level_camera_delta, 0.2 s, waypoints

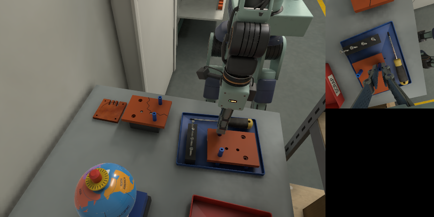R 159 513 382, -1 100 -1, 25 1 97, 12. Base. Camera 589, -2 75 66, 100 3 0

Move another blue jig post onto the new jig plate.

R500506500500500500488 B500500500
